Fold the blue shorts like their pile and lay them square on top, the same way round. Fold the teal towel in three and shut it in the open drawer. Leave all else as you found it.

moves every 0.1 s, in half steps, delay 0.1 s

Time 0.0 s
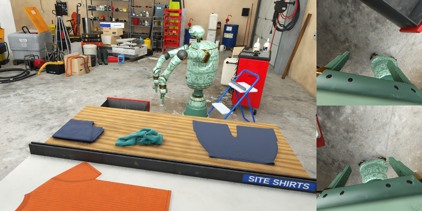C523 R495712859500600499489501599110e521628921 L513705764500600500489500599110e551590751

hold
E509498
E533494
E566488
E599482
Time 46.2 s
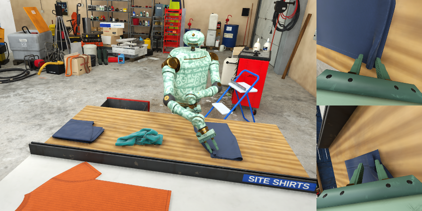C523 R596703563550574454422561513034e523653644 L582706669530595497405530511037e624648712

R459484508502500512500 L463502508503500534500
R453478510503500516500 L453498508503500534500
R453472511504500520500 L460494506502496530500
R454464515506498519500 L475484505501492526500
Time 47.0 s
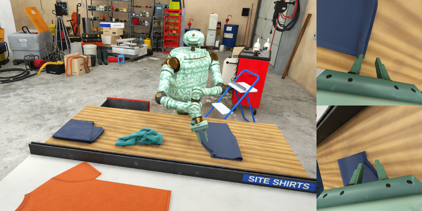C523 R578690571531586460409539514034e508648642 L572698671492600500400492500037e633651716

R464458546509492514500 L527450505500482502500
R463458548509492514500 L533454503500482500500
R462460553509492514500 L542456504500482500500
R462464555509494513500 L546460505502484500500
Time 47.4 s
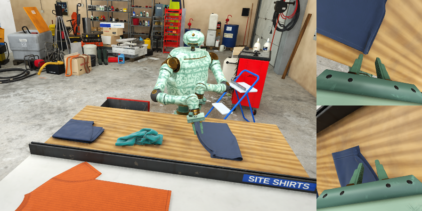C523 R571682579524590465405530512034e500643641 L577688672491600498401491488037e640647715

R466470552509494513500 L548466507502486500500
R469476549508494511500 L546470505500486500500
R474482542506494509500 L542478504500488500500e535488509
R480488533506496507500 L531484504500490500500
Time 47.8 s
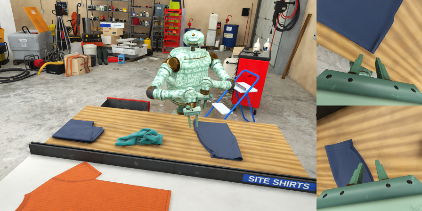C523 R563675591517594471402520508034e492638641 L589680673491600497403491476037e650641715

R489492518 L517492503
R497496507
hold
hold
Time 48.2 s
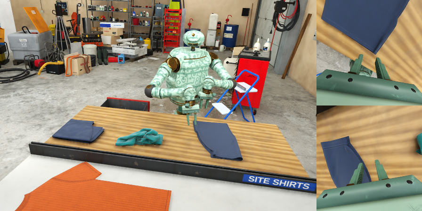C523 R561674595515595473402518507034e489635642 L592679673491600497404491473037e654640717

L500500502
B501503494
B503510484
B506517472
B508523462
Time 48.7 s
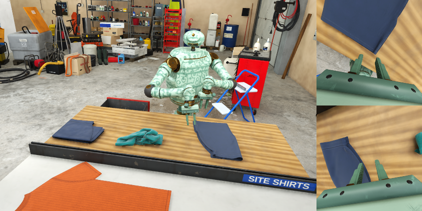C523 R559674595515595473402518509034e489635644 L591679673491600498404491475037e655640715

B510529451
B512534442
B515539434
B517543427
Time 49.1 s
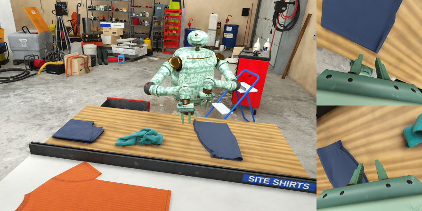C523 R550674600511595471404518522034e487635658 L593679674491600499401491488037e661640707

B517545423
B518547421
B518548420
B518547420
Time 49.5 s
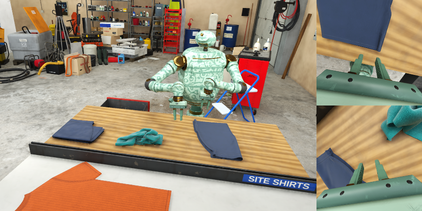C523 R537674612504595469412518543034e488635682 L594679674491600501401491510037e668640691

B518546422
B517543426
B515540432
B513535440
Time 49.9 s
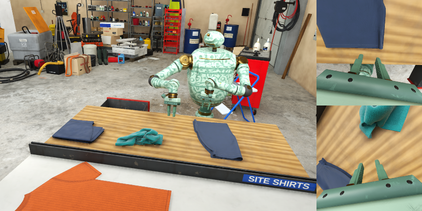C523 R526674626497595469424518562034e494635706 L596679673491600503406491533037e672640673

B511531448
B509525457
B507519468
B505513479
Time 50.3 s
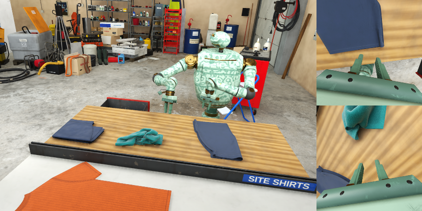C523 R521674637492595470434518573034e501635721 L597679672492600504412491547037e672640661

hold
hold
hold
hold
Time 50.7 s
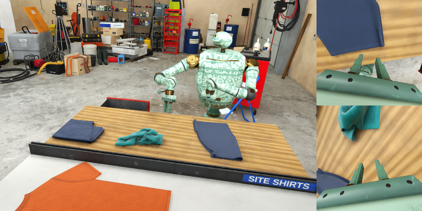C523 R520674639491595470437518576034e504635724 L598679672492600504414491550037e672640657

hold
E501500
E515499
E543497
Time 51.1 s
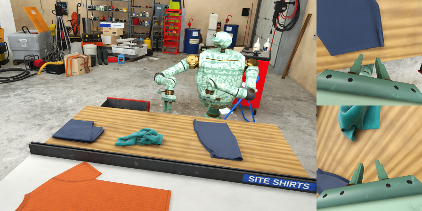C523 R520674639491595470437518576034e504635724 L597679672492600504414491550037e672640657

E578494
E609492
E627491
E629491
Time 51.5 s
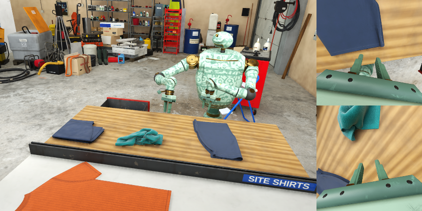C523 R520674639491595470437518576034e504635724 L597679672492600504414491550037e672640657

E615491
E585493
hold
hold
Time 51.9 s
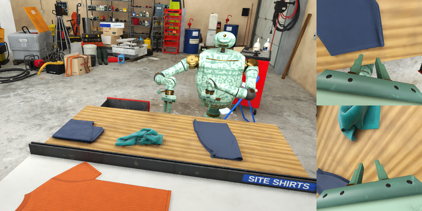C523 R520674639491595470437518576034e504635724 L597679672492600504414491550037e672640657

hold
hold
hold
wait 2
R518502497500506500503 L510502486498508502500
